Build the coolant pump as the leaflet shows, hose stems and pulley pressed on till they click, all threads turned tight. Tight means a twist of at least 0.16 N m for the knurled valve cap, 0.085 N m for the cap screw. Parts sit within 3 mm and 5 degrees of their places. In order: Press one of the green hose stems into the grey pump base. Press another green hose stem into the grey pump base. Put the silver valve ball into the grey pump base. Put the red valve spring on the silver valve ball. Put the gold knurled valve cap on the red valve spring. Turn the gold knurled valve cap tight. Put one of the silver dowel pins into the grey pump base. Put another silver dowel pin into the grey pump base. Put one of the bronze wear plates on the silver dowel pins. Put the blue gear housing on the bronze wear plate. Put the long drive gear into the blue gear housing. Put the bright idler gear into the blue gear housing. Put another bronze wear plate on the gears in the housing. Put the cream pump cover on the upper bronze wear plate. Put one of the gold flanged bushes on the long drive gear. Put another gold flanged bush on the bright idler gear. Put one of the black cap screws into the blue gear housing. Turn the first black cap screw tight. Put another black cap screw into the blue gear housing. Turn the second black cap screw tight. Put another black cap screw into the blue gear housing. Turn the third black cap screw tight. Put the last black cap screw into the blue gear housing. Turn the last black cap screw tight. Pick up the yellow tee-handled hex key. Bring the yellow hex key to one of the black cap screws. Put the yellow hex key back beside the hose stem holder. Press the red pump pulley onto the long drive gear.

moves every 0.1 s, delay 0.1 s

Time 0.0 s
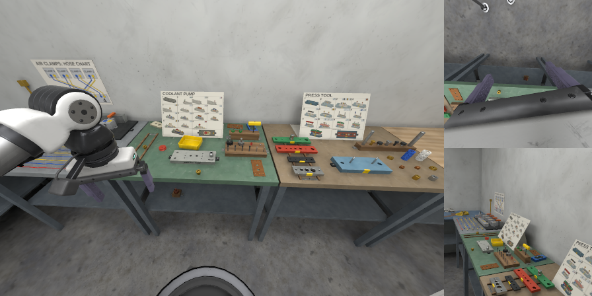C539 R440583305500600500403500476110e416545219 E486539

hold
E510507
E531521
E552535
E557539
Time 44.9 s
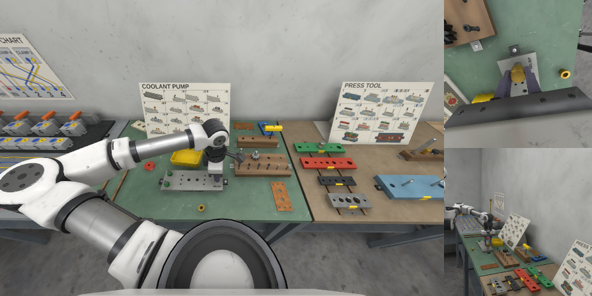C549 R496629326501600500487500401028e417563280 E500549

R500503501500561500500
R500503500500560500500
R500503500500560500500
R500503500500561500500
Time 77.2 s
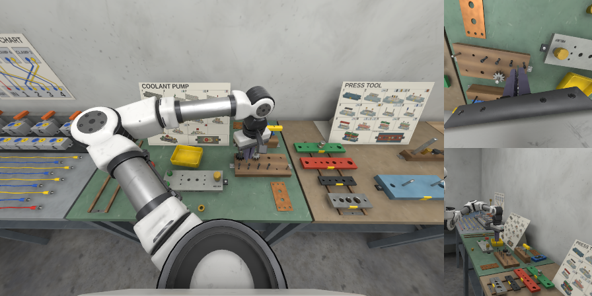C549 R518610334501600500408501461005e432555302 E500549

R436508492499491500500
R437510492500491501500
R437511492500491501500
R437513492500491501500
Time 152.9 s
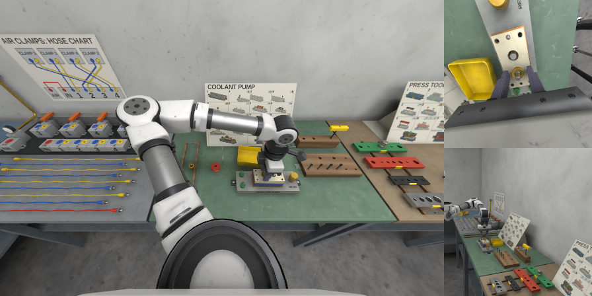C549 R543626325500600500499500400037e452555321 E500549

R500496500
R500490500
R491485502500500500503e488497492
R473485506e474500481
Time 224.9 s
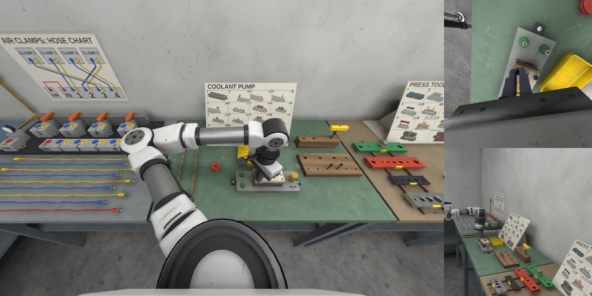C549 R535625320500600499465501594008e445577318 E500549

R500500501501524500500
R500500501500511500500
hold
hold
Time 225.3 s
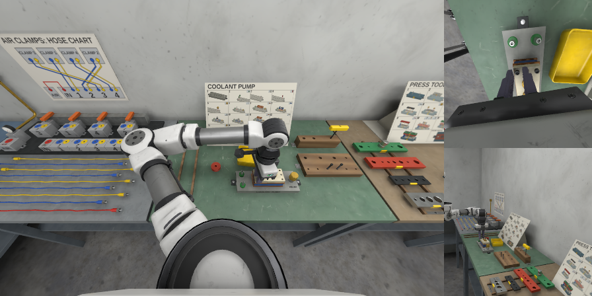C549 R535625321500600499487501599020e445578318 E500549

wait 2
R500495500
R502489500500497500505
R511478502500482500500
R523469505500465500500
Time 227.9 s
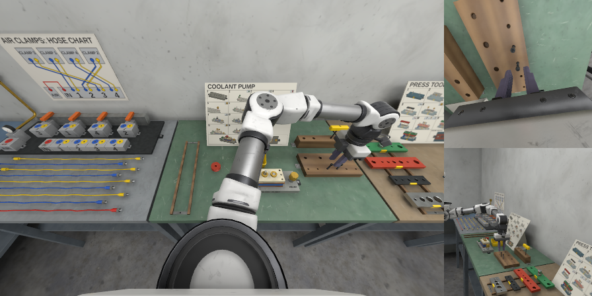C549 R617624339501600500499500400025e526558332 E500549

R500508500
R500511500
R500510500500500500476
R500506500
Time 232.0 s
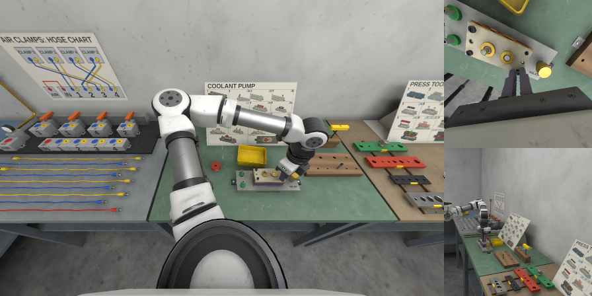C549 R559624320500600500580500560009e469555329 E500549

hold
hold
R500502500500524500500
R500502500500548500500e498515503
R500502500500558500500
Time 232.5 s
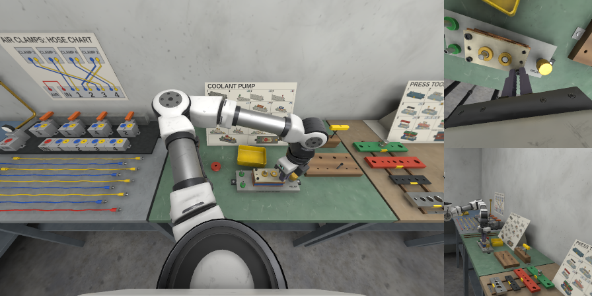C549 R559624320500600500595500530009e469557330 E500549

R501502500500559500500
R501502500500559500500
R501502500500559500500
R501502500499559500500
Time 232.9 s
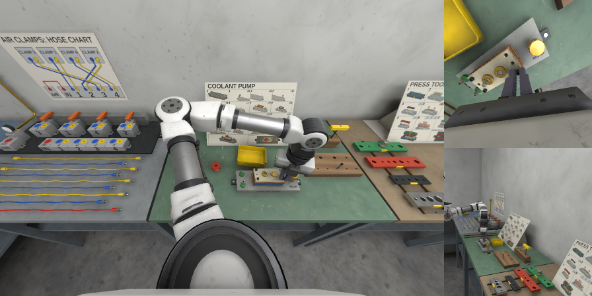C549 R559624320500600500590500456009e469561330 E500549

R501502500499559500500e499514502
R501502500500559499500
R501502500500559499500
R501502500500559500500
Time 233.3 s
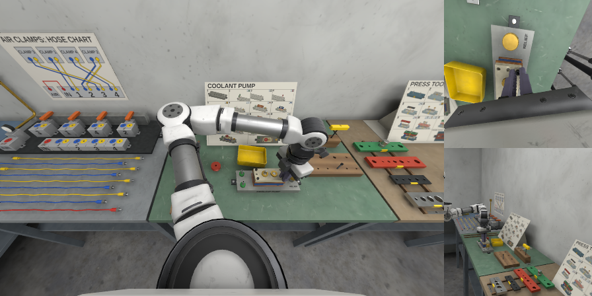C549 R559624320501600500514500401009e468566331 E500549

R501502500500559500500
R501502500499559500500e500512501
R501502500499559500500
R501502500500560500500
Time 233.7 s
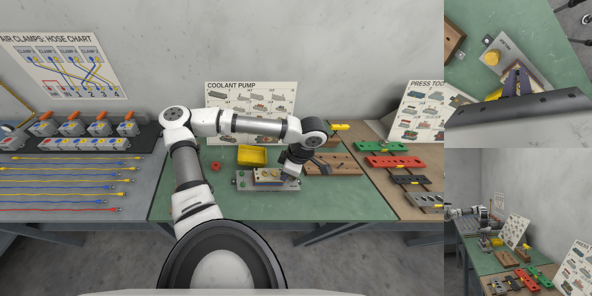C549 R559622320500600500433500426009e469568331 E500549

R501502499500560499500
R501502499500559499500
R500502500500559500500
R500502500500559500500
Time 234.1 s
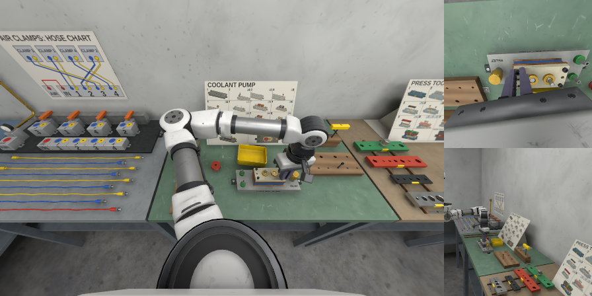C549 R559623320501600500400501504009e469571331 E500549

R500502500500559500500
R500502500500559500500
R500502500500559500500
R500502500500559500500e502509501
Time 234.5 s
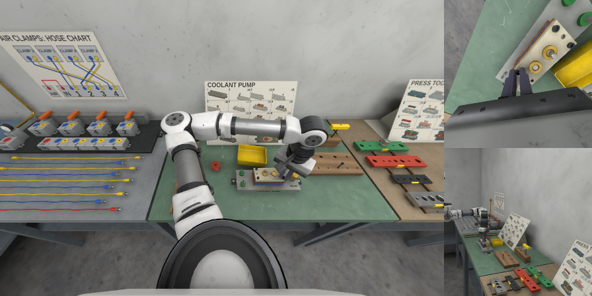C549 R559623320501600500430501572009e469573332 E500549

R500502500500556500510
R500502500500542500500
R500502500500525500500
R500502500500511500500
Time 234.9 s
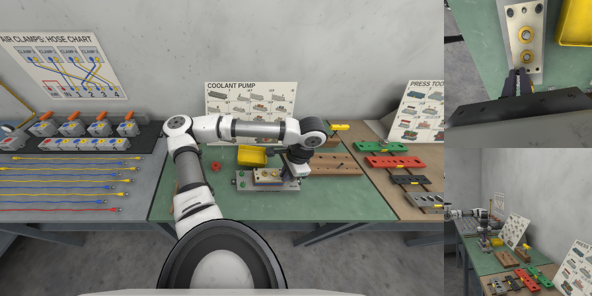C549 R559624320501600499496501600019e469576332 E500549

hold
R500499500500501500500
hold
hold
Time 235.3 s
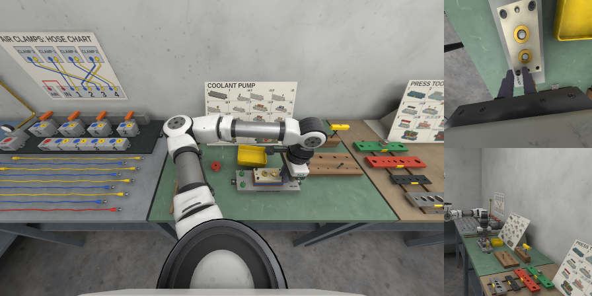C549 R559624320501600499499501600019e469576332 E500549

hold
R500500500500475500500
R500500500500450500500
R500499500500441500500e500498500
R500499500500441500500
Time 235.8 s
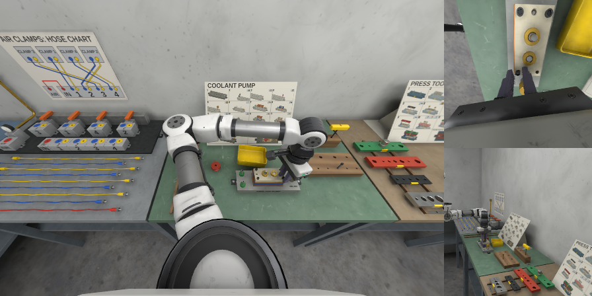C549 R559624320501600500454501589019e469575332 E500549

R500500500500441500500
R500500500500441500500
R500500500499441500500
R500500500499440500500
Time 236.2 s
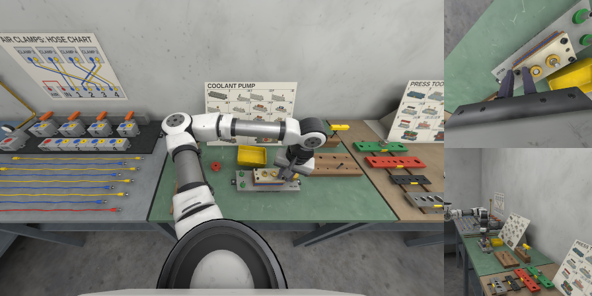C549 R559624320501600500402501521019e469573332 E500549

R500500500500440500500
R499500500500441500500
R500500499500441500500e499496500
R500500499500440500500
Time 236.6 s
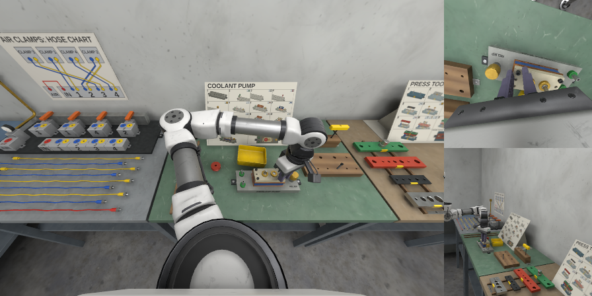C549 R559624320501600500416501446019e468570331 E500549

R500500500500440500500
R500500500500441500500
R500500500500441500500
R500500500500441500500
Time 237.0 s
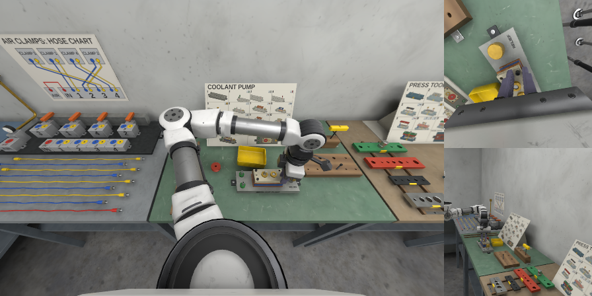C549 R559625320501600500500500400019e468567331 E500549

R500500500500440500500
R500500500500440500500
R501500500500441500500
R501500500500441500500
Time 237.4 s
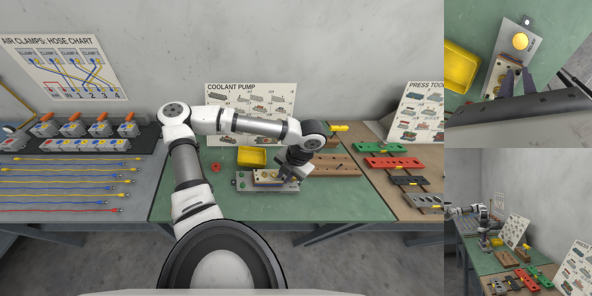C549 R559625320500600500570500429019e468564331 E500549

R500500500500440500500
R500500500500440500500
R500500500500441500500
R500500500500444500481
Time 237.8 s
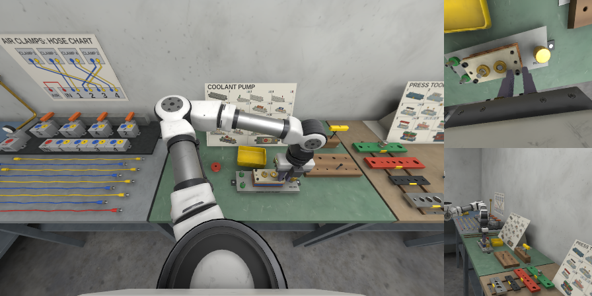C549 R559625320500600500600500510019e469559330 E500549

R500500500500458500500e500496498
R500500500500480500500
R500499501500514500500
R500499501500544500500
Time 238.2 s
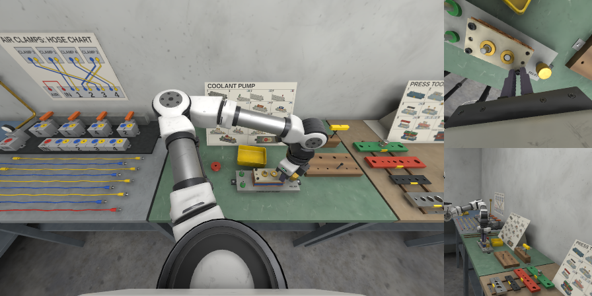C549 R559624320500600500577500564009e469555329 E500549

R500499501500558500500
R500499501500560499500
R500499501500561499500
R501499501500561499500
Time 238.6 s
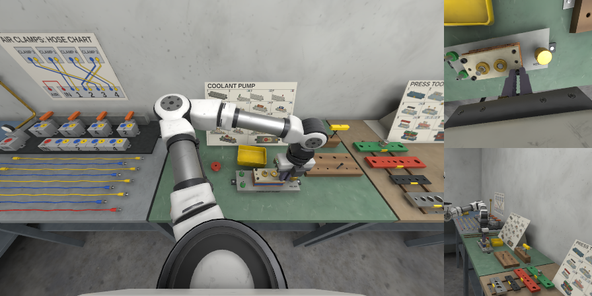C549 R559624320500600499599500485009e468560330 E500549

R501499501501561499500e500514502
R501499501501560499500
R501499501500560499500
R501499500500561500500
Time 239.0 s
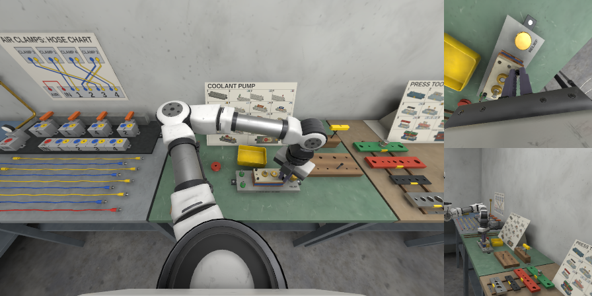C549 R559624320500600500550500413009e468565331 E500549

R501499500500561499500
R501499500500561499500e499513501
R501499500500561499500
R501499500500560500500
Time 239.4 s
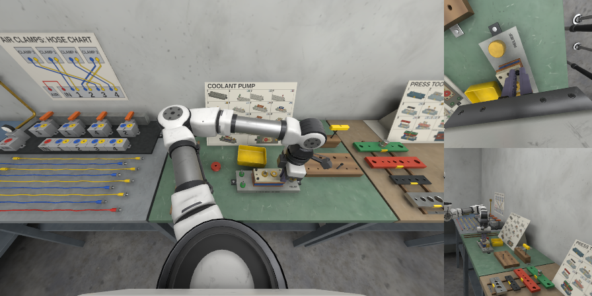C549 R559624320500600500474500403009e468568331 E500549

R501499499500560500500
R501499499500560500500
R501499499500560500500e501509501
R501499499500560500500
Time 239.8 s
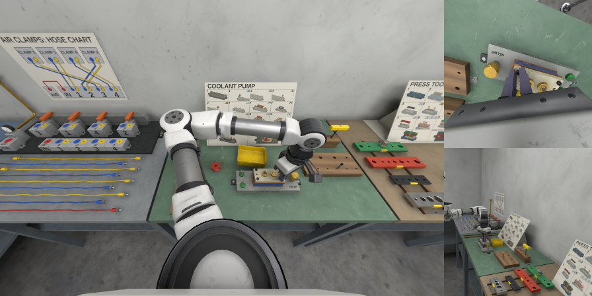C549 R559625320500600500405500470009e468572331 E500549

R500499499499561500500
R500499499499561500500
R500499499500560500500
R500499499500559500500e502507501
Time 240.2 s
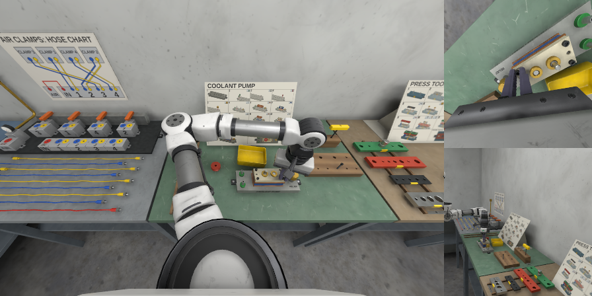C549 R559624320501600500411501547009e469574332 E500549

R500499499500560500500
R500499500500557500510
R500499500500542500500
R500499500500524500500
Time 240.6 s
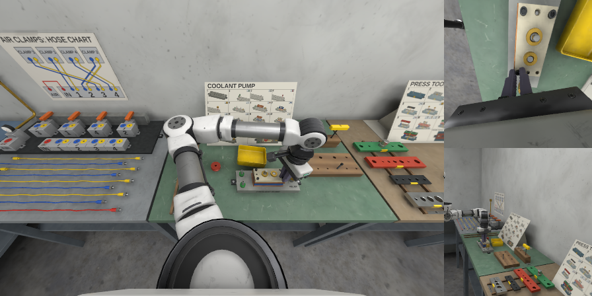C549 R559624320500600500479501598009e469576332 E500549

R500499500500510500500
R499499500500503500500
hold
R500500500
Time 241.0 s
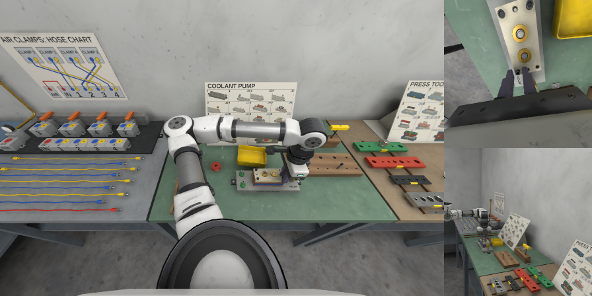C549 R559624320500600500502500600019e469577332 E500549

hold
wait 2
R500500500500475500500
R500500500500450500500e499498500
R500499500500441500500
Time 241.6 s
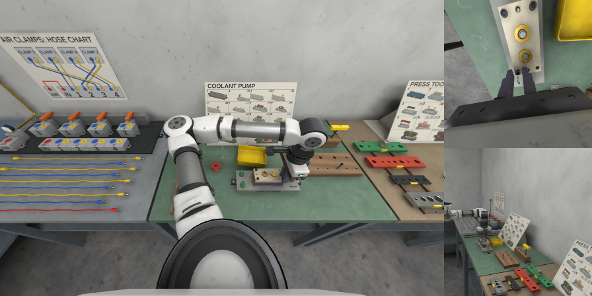C549 R559624320500600500487501599019e469576332 E500549

R500499500500441500500
R499500500500441500500
R499500500500440500500e499498500
R500500500500440500500
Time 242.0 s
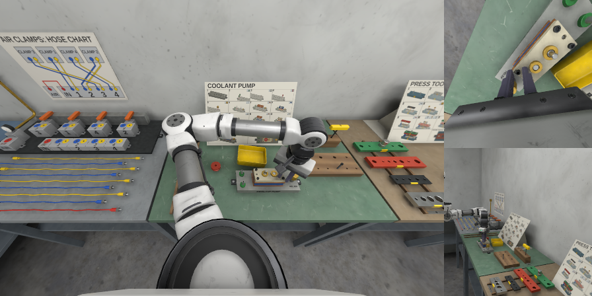C549 R559624320501600500415501553019e469574332 E500549

R500501499500440500500
R500501500500440500500
R500499500500440500500
R500499500500441500500
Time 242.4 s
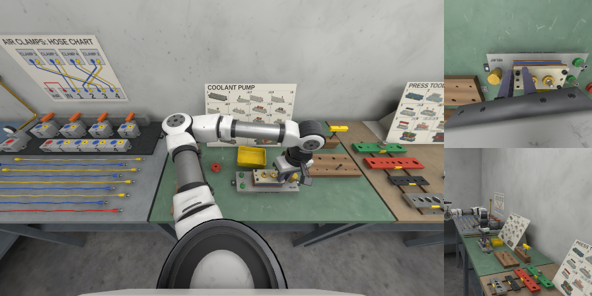C549 R559626320500600500410500457019e469573332 E500549

R500500500500441500500
R500500500500440499500
R500500500500440499500
R500500499500440500500
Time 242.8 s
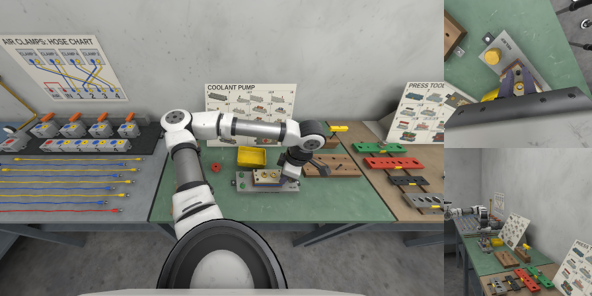C549 R559626320501600500477500403019e468570331 E500549

R500500500500440500500
R501500500500441500500
R500500500500441500500
R500500500500440500500
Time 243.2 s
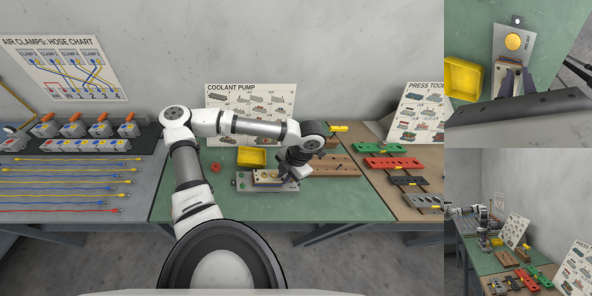C549 R559626320500600500561500421019e469566331 E500549

R500500500500440500500
R500500500500440500500
R501500500500440500500
R500499500500440500500
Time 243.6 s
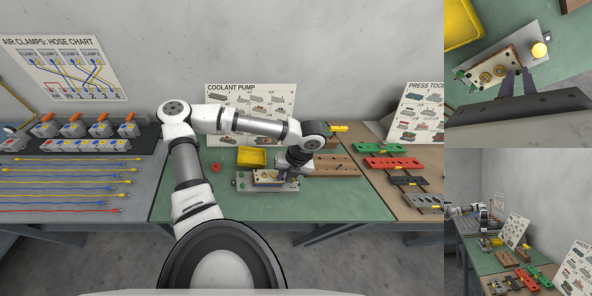C549 R559626320500600500600500498019e469561330 E500549

R500500500500444500481
R500500500500459500500
R500500500500480500500
R500500500500514500500
